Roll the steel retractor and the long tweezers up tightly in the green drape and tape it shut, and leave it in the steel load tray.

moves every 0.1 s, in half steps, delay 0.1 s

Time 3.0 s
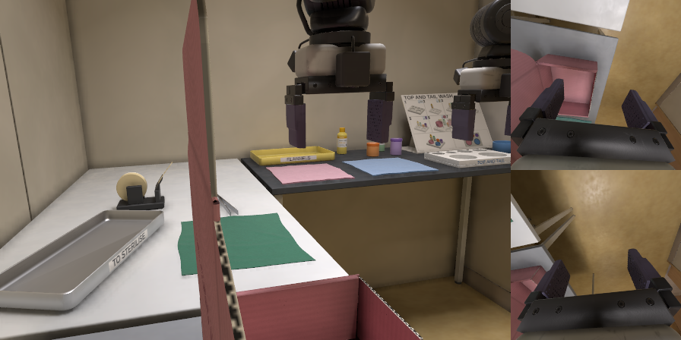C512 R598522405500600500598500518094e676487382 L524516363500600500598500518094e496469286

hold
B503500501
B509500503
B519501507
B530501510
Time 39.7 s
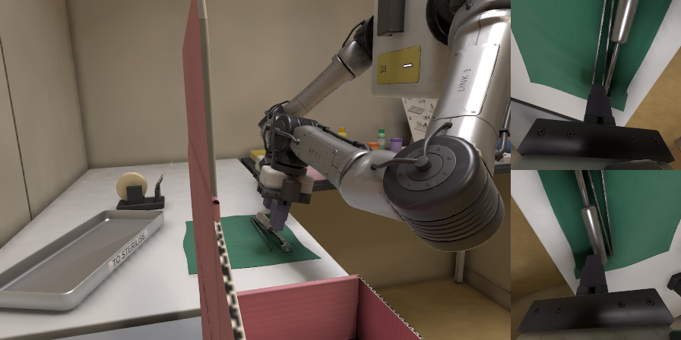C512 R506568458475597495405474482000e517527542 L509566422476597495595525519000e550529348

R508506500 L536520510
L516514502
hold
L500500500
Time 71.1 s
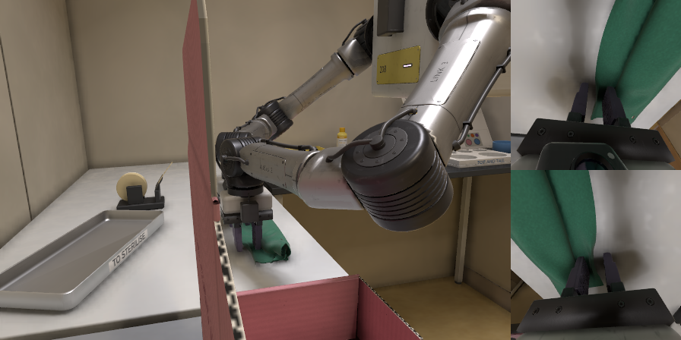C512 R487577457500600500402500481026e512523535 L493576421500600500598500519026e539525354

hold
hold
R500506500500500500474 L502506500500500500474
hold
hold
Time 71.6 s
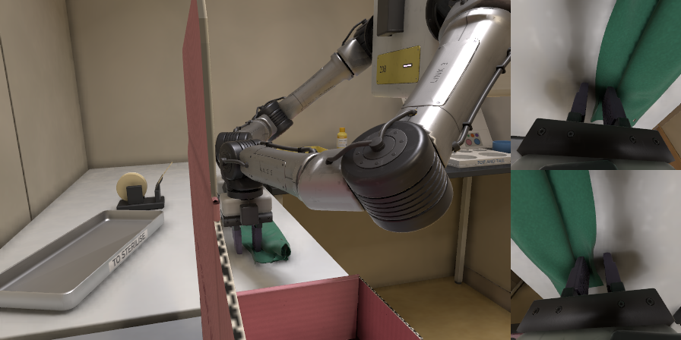C512 R487577457500600500402500481026e512523535 L493577421500600500598500519026e539525354

R502504502
hold
hold
hold
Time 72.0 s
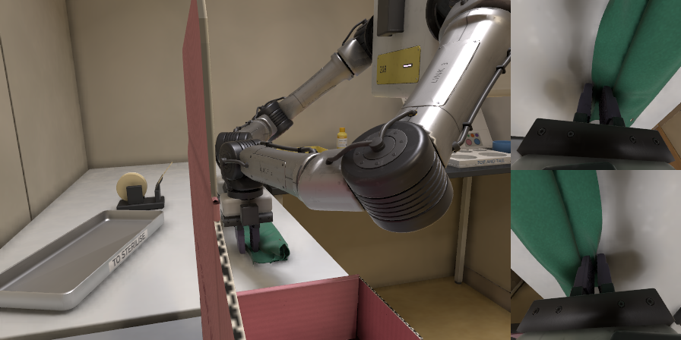C512 R487577457501600500402500481005e512523535 L493577421501600500598499519011e539525354

hold
hold
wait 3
R504490502 L506490500
R510476504 L512474500498500502500
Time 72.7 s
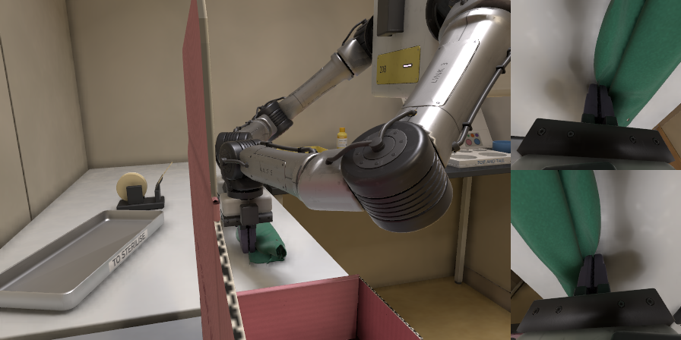C512 R487577457500600500402500481002e513523535 L493577421500600500598500519002e539525354

R516466504498500508500 L520466502498500508500
R520468504498500514500 L526468504498500516500
R528476504498500520500 L534476506498500522500
R532484506496500526500e506498526 L538484507496500526500
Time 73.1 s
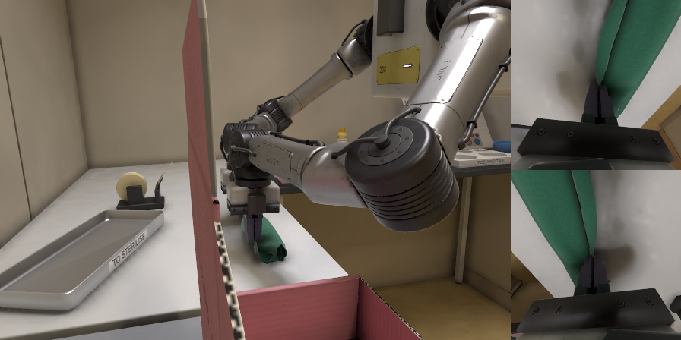C512 R490571458495600499402495481002e512522538 L496571422494600499598506519002e540524351

R530492506494500530500 L534492506494500528500
R524494504494500532500 L528496506494500530500
R518498504496500526500 L520498504494500526500
R512500502498500520500 L516500502496500520500
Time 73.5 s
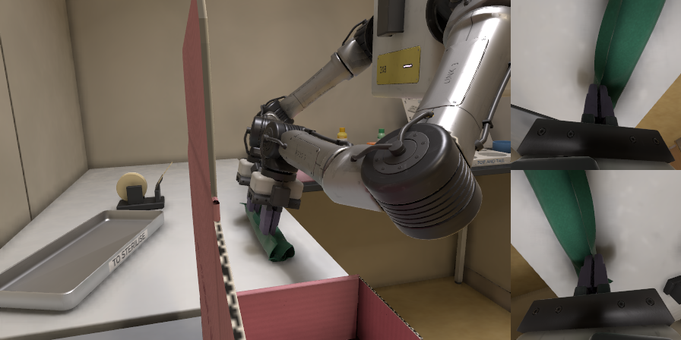C512 R496569459475597495405475481002e514523543 L503569423475597495595525519002e544526349

R506500500498500510500
R502500500 L502500500500500504500
hold
L500500500
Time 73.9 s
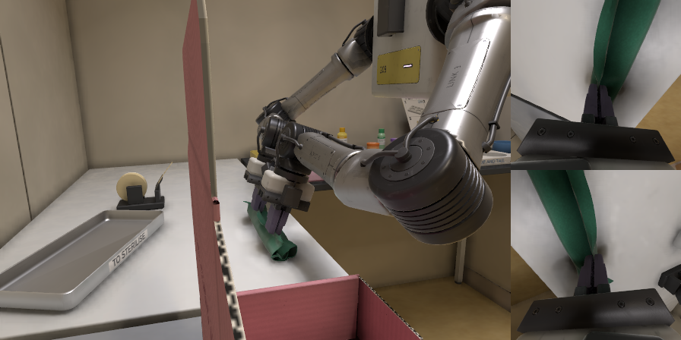C512 R498568460467594493408466482002e516524544 L505569423466594493592534518002e546527349

hold
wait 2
R500500500500500500511
hold
hold
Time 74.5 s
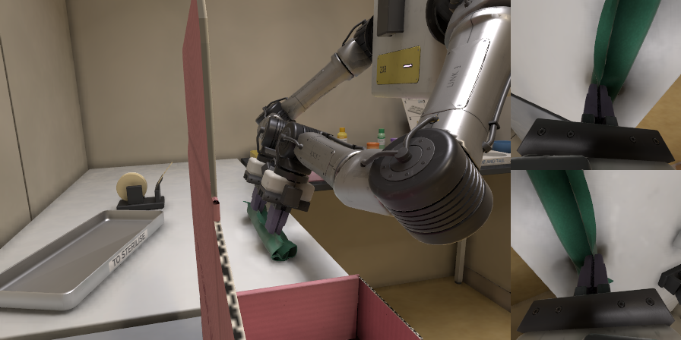C512 R497569460467594493408466482002e516524544 L505569423466594493592534518002e546527349

hold
hold
R512500504 L500500500504502502500
R528498508 L498500500510504502500
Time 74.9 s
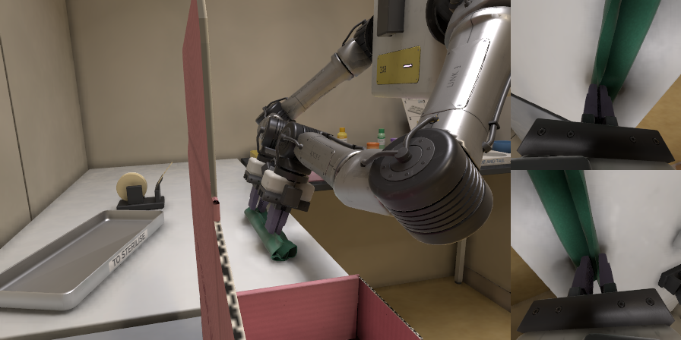C512 R497568460467594493408466482013e516524544 L505569423466594493592534518002e546527349

R528478514 L500500498514506502500
R514450520500500502513 L500500500518506504500
R477434538500500506500 L498500500520508504500
R445436553498498510500 L496502500522508504500
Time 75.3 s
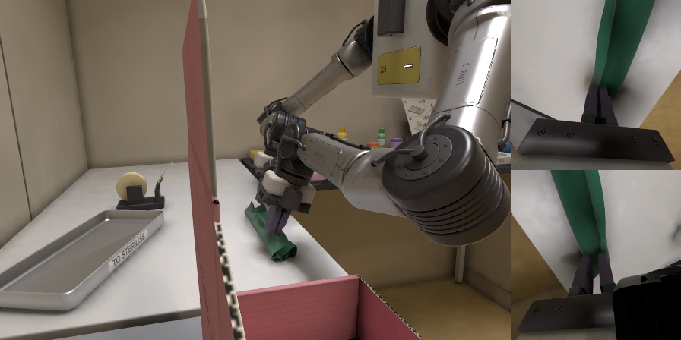C512 R502564462466594493408466482013e516523547 L505569423464593503592535518002e549526345

R425444563498498514500 L496500500522508504500
R419448567498498516500 L498500500520508504500
R417452565498498516500 L500500500518506502500
R415450565496498516500 L500500498516506502500
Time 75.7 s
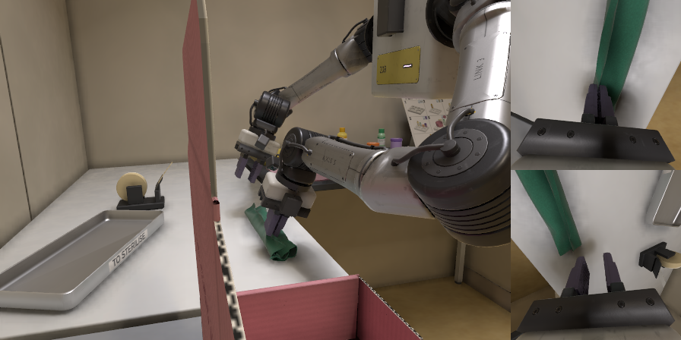C512 R489552474458590491411457481026e515513560 L504569423462591519592535518002e554524339

R415452567496498516500 L498498500512504502500
R415450567496500516500
R417452567498498516500
R415454567498498518500e513454544
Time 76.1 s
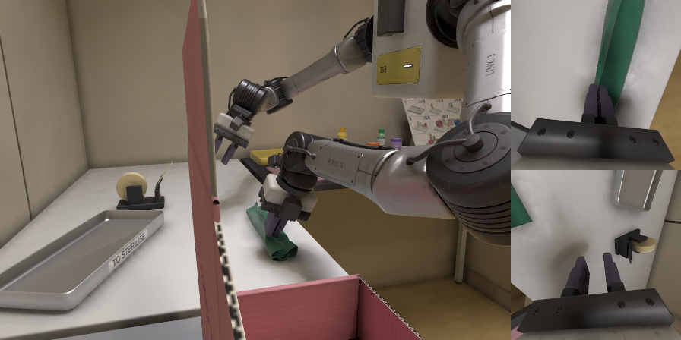C512 R471542488449585488417447482026e517504572 L504568423462588528592534518002e557522337

R415474563498498514500e512466532
R413498557498500508500
R427514543498500504500
R446518529 L500500498
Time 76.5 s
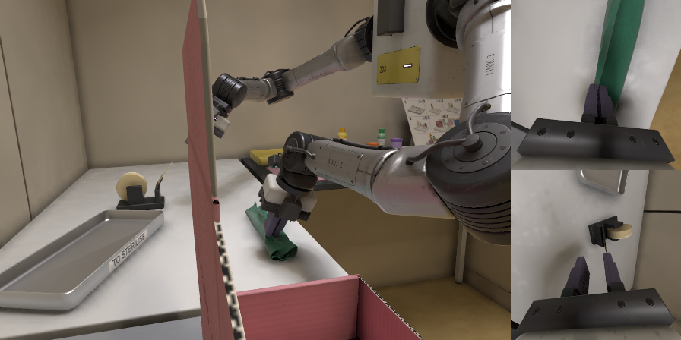C512 R453536500441580487422440482026e519497578 L504568423462588527592534518002e557522337

R470516516
hold
hold
hold
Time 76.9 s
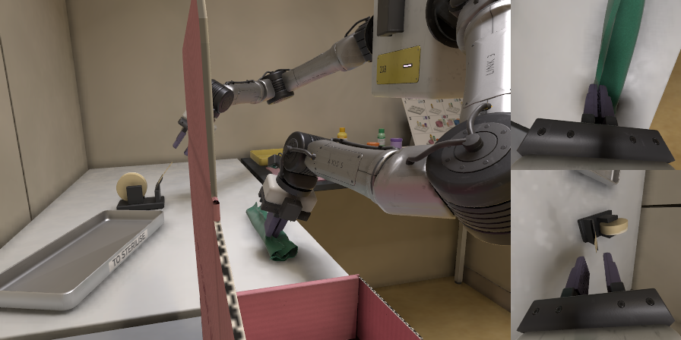C512 R445539505441579486423439482026e519497578 L504568423462588527592534518002e557522337

hold
R490514498
R480526496
R474534494
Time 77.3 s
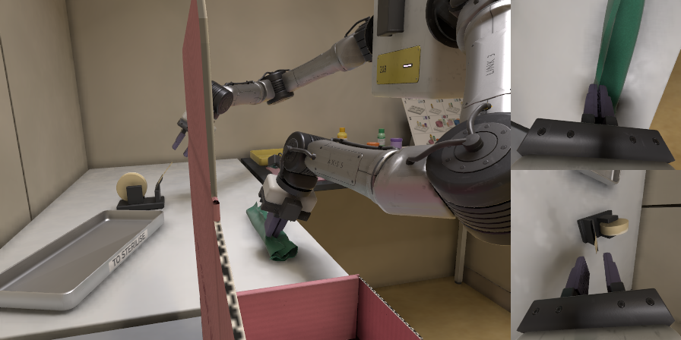C512 R444540504441579486423439482026e519498578 L504569423462588527592534518002e557522337

R472534494
R474536496
R476532498
R486518498
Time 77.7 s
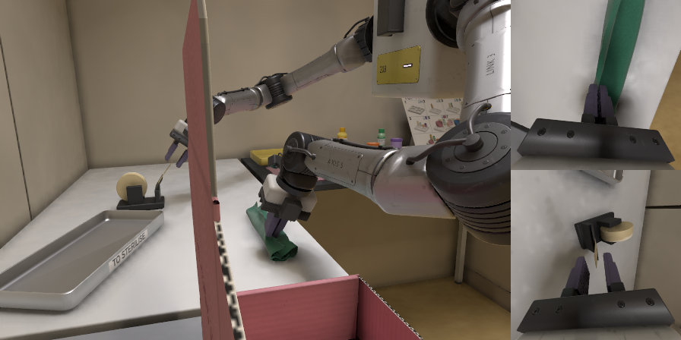C512 R439548503441579486423439482026e517501573 L504568423462588527592534518002e557522337

hold
R500500500
hold
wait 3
R500500500500502500474
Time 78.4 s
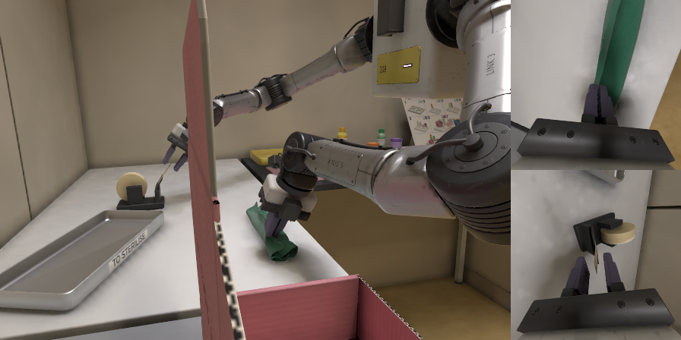C512 R438549503441579486423439482026e517502572 L504568423462588527592534518002e557522337

hold
hold
hold
hold
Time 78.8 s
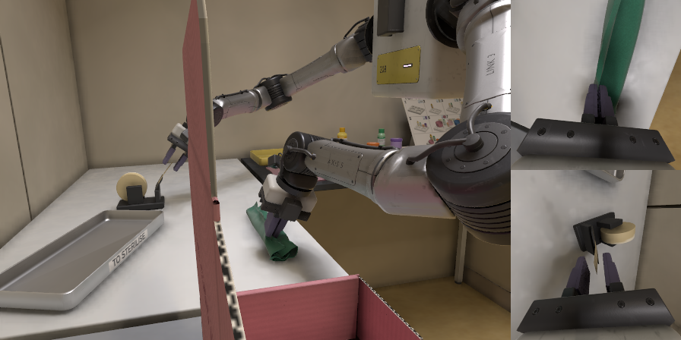C512 R438549503441579486423439483020e517502572 L504568423462588527592534518002e557522337

hold
hold
hold
R498498500
R492492498
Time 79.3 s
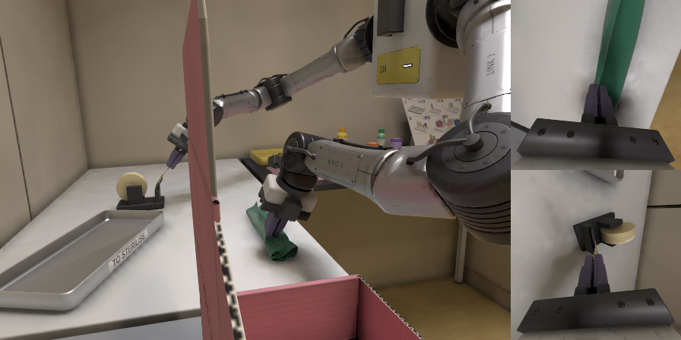C512 R438549503441579486423439483001e517502572 L504568423462588527592534518002e557522337

R484484496
R488472498
R498460498
R514446500
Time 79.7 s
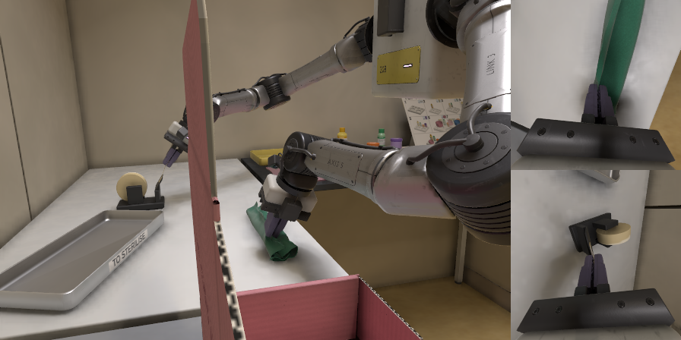C512 R435547502441580487422439482001e515501571 L504568423462588527592534518002e557522337

R526444498
R540464481502500492500
R551486457504500484500
R561506433504500476500e472498464
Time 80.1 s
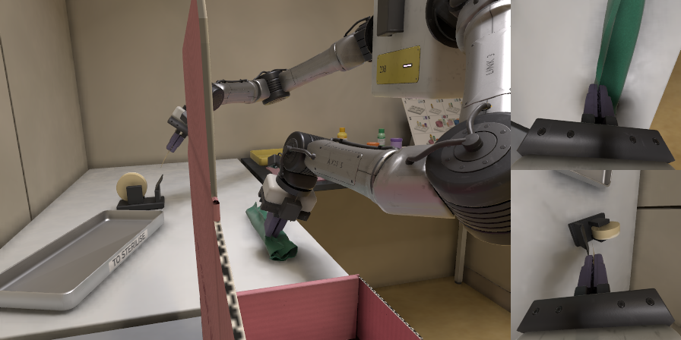C512 R440537501442580487422440482001e515497573 L504568423462588528592534518002e557522337

R567518421504502472500e469504452
R569526417506502470500
R569526415506502472500
R569526415506502472500
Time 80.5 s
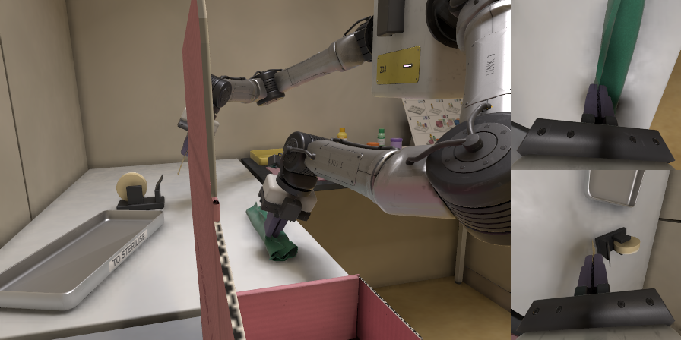C512 R454539486457590491412456481001e510498564 L504568423462588527592534518002e557522337

R571524415506502470500
R569526417504502470500
R567528419504502472500
R563532427504500476500
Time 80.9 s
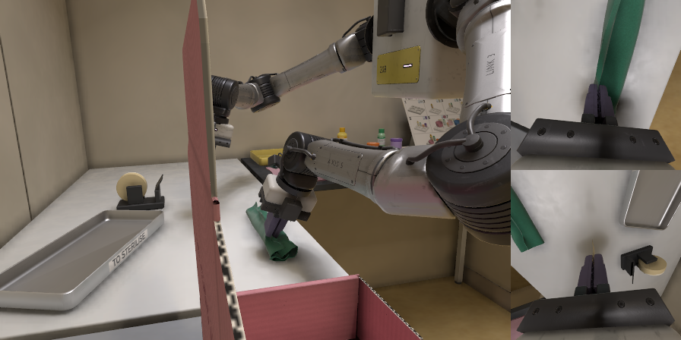C512 R468545469476597495405475481001e504503549 L504568423462588527592534518002e557522337

R557532435504500480500
R551536441504500484500
R545540445502500486500
R545542447502500488500
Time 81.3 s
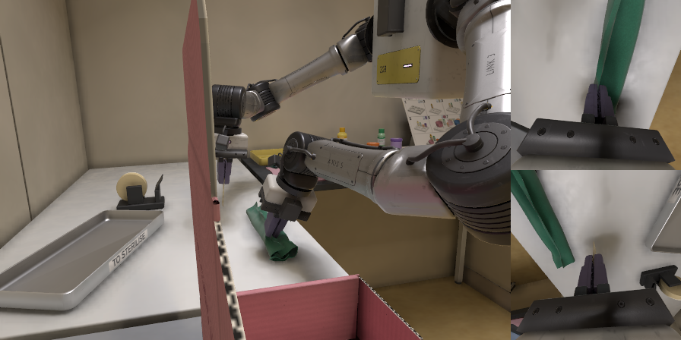C512 R480552455490600499402490481001e503508535 L504568423462588527592534518002e557522337

R543542449502500488500
R537536456502500490500
R526528468500500492500 L500500500
R514514484
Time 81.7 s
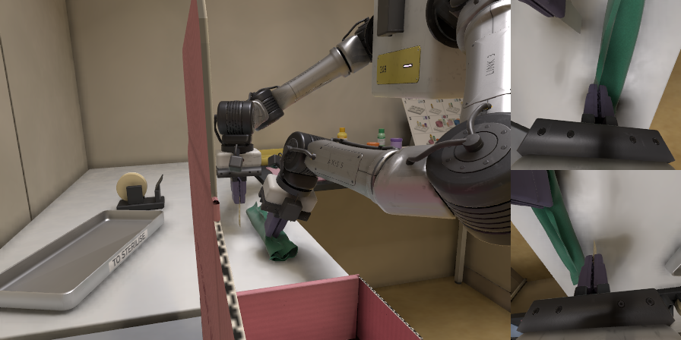C512 R489560445499600500402499481001e505514525 L504568423462588527592534518002e557522337

hold
R500500500
hold
R502500500
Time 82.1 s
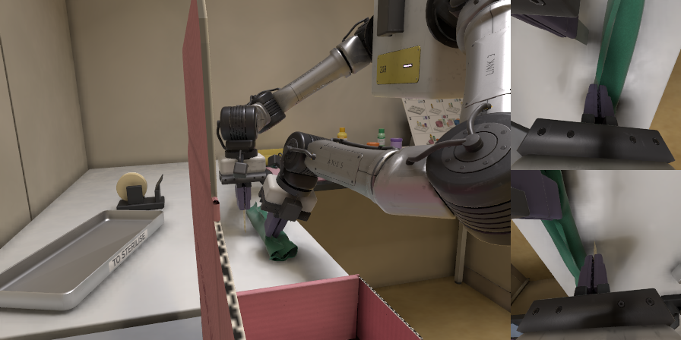C512 R491562443500600500402500481001e506515523 L504569423462588527592534518002e557522337

R510500502e498496504
R522500504
R528500506
R530502506
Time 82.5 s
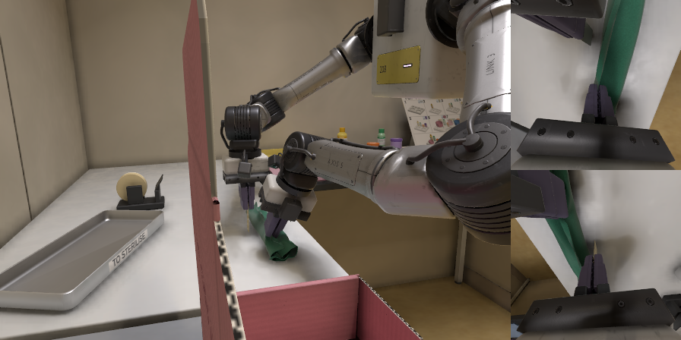C512 R494562443500600500402500481001e506515524 L504568423462588527592534518002e557522337

R526502504
R518502502
R514500502
R514502504
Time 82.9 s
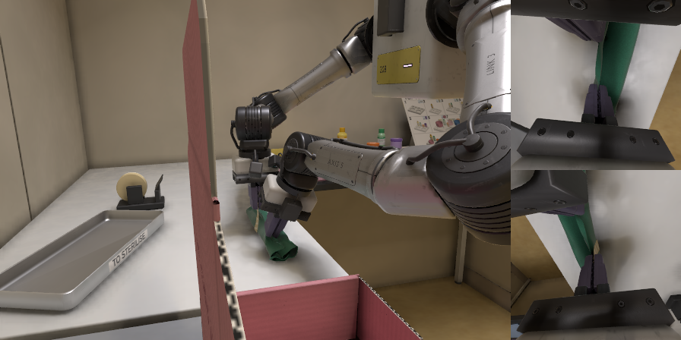C512 R498562444500600500402500481001e507517525 L504569423462588527592534518002e557522337

R514504502500500502500
R512506502500500506500
R512506502498500508500
R512508502498500508500
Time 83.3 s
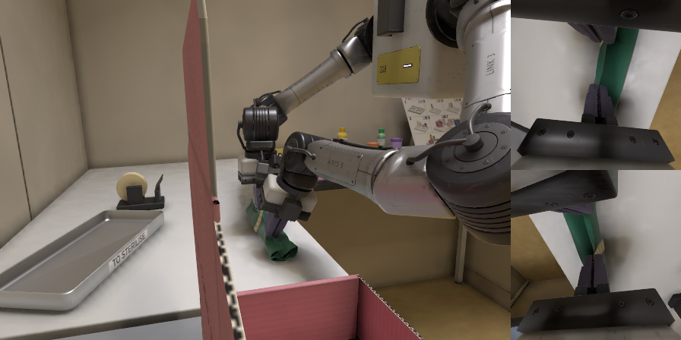C512 R501563445497600500402497481001e507518526 L504569423462588527592534518002e557522337

R516510502498500508500
R518512502500500506500
R518514504500500506500
R518516504
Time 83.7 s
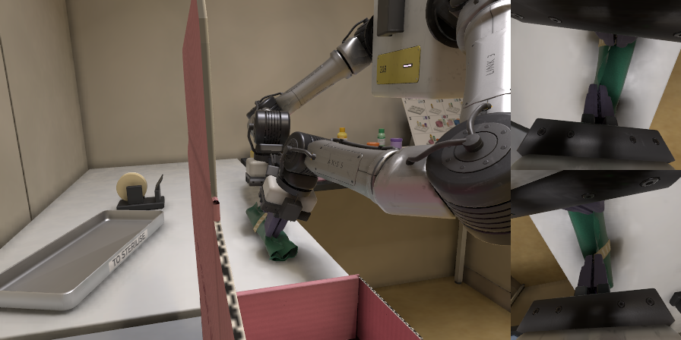C512 R504565445492600499402492481001e509519528 L504569423462588527592534518002e557522337

R516518502500500496500
R512520502502500490500
R508520502502500486500
R508518502502500486530
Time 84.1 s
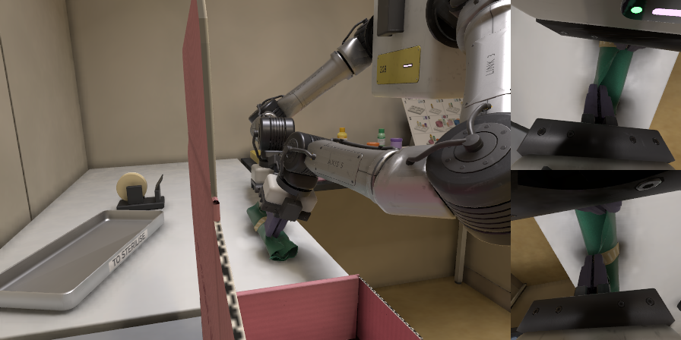C512 R507569446495600499402495481001e510521528 L504569423462588528592534518002e557522337

R510510502
R512504502
R514504504
R512502504
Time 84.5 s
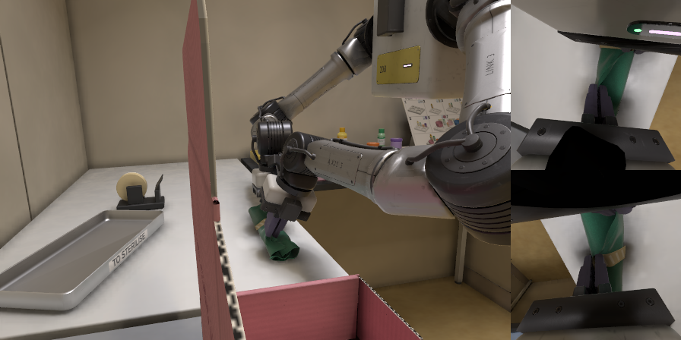C512 R509570446500600500402500481008e511523528 L504569423462588528592534518002e557522337

R512504504
R512504502
hold
R504500502
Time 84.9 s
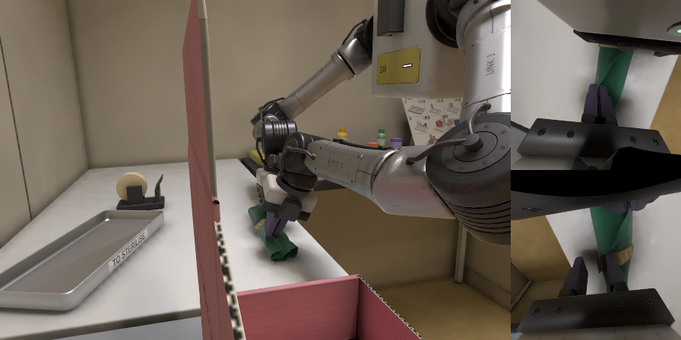C512 R511570446500600500402500481032e512523528 L504569423462588527592534518002e557522337

R500490502
R496474500502500500524
R488460498
R476454496500500500500
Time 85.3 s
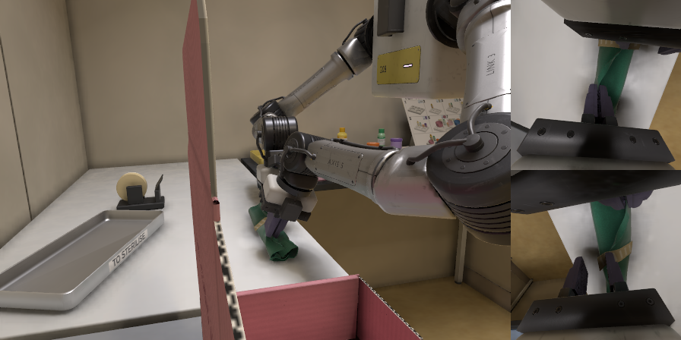C512 R511567447500600500402500481031e511523528 L504569423462588527592534518002e557522337

R458458493
R442468489
R436486487
R440502487
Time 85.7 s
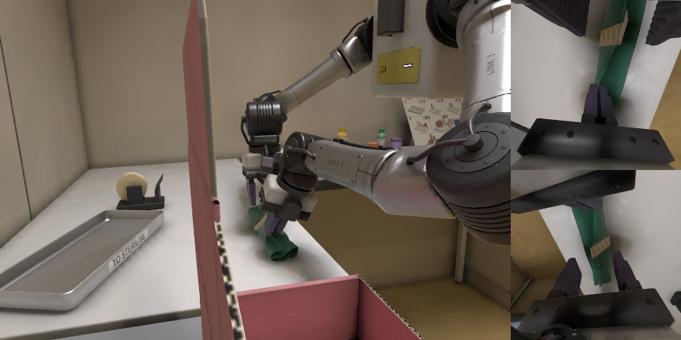C512 R502560445500600500402500481056e507517527 L504568423462588527592534518002e557522337

R450510491
R464512494
R480508496
hold
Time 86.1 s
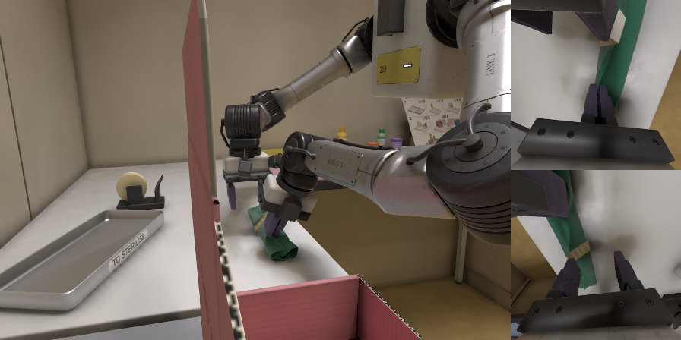C512 R492561443500600500402500481056e506515524 L504568423462588527592534518002e557522337

hold
hold
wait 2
R492506498
R484512498
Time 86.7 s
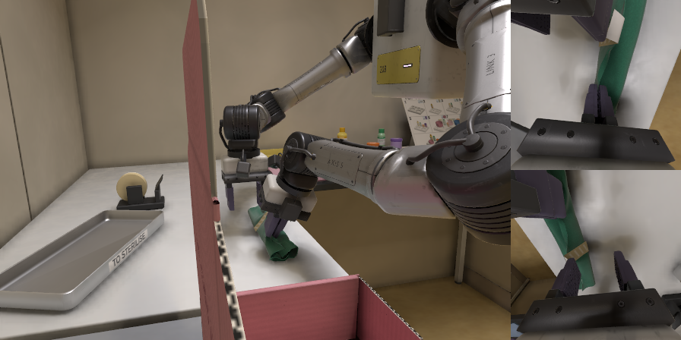C512 R492561443500600500402500481056e506515523 L504568423462588527592534518002e557522337

R486522498
R492530498
R498532500
R500526500
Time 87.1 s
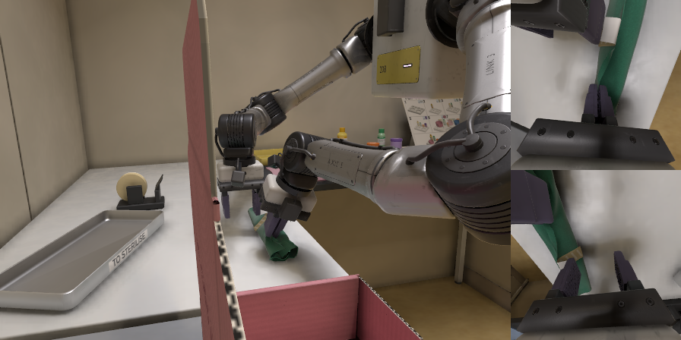C512 R489566442500600500402500481056e506516522 L504568423462588527592534518002e557522337

R500514500
hold
hold
R500500500
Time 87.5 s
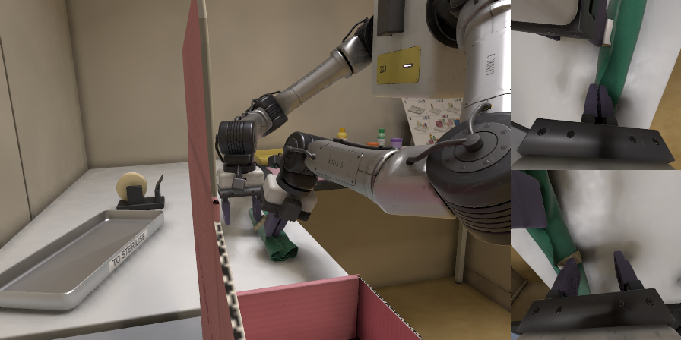C512 R490569442500600500402500481056e507518522 L504568423462588527592534518002e557522337

hold
R502500500
R512502502
R522504504
R528504506
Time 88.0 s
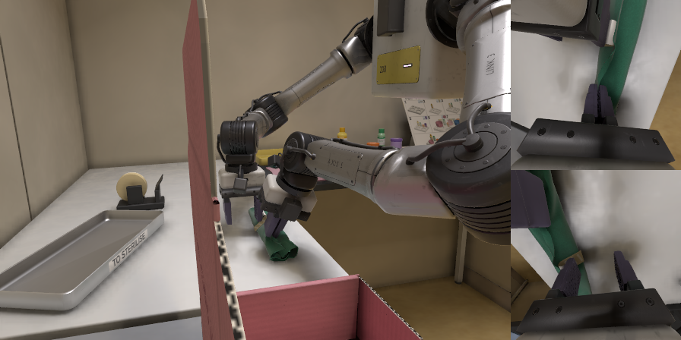C512 R491569443500600500402500481056e508518522 L504568423462588527592534518002e557522337

R530502506
R528500506
R528500504e502502510
R528504504e502502508
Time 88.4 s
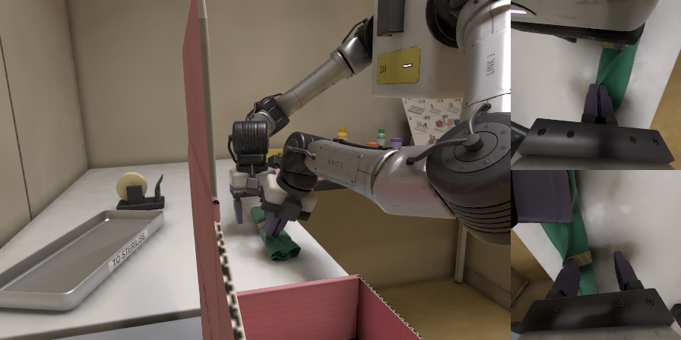C512 R497570444500600500402500481055e509520525 L504569423462588528592534518002e557522337

R526508504
R520512504
R514516502
R508522502
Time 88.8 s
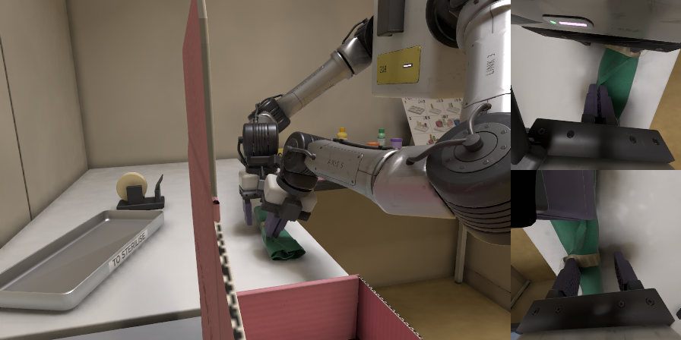C512 R502571445500600500402500481055e510521526 L504569423462588528592534518002e557522337

R506526502500500500488
R506524504
hold
R502500500
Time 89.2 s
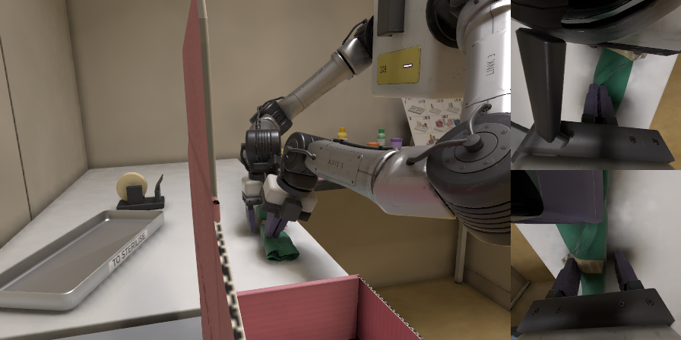C512 R503575445500600500402500481056e511523526 L504569423462588527592534518002e557522337

R502500500
hold
R500500500500500500512
hold
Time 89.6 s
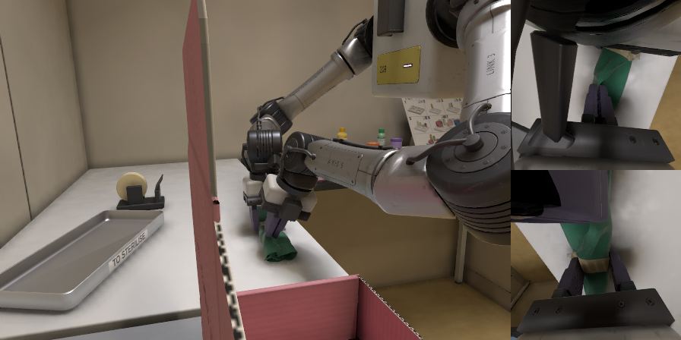C512 R503575445500600500402500481044e511523526 L504568423462588527592534518002e557522337

hold
hold
hold
hold
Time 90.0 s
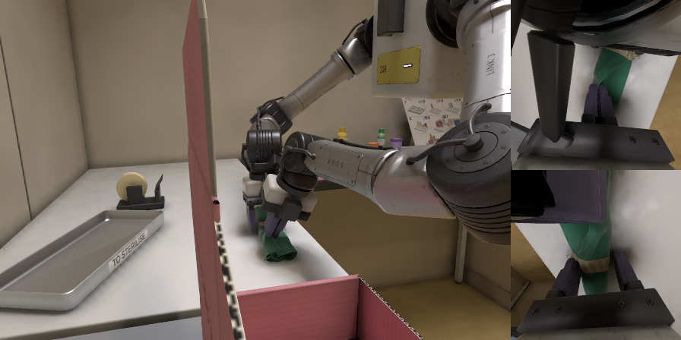C512 R503575445500600500402500481056e511523526 L504568423462588527592534518002e557522337

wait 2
R496496500
R490490498
R490484496
R494480496
R500476496
